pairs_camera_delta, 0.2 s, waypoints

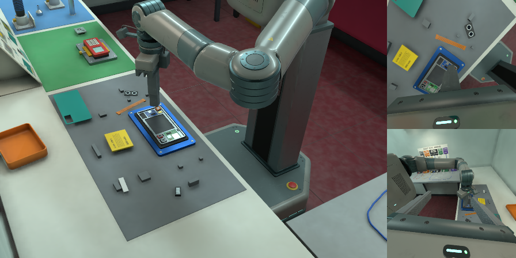R -181 -450 1189, 62 73 -27, -78 55 -30, 128. L -110 -78 1208, -1 78 63, 26 -60 75, 0. Base. Camera 754, 4 -77 -63

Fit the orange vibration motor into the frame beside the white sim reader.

R: position x=+0 y=+0 z=+0 rotation rx=+0.0 ry=+0.0 rz=+0.0 | L: position x=+0 y=-5 z=+9 rotation rx=-6.8 ry=+28.0 rz=+8.4 grip=+1 | base forward=+0 left=+0 turn_left=+0.0
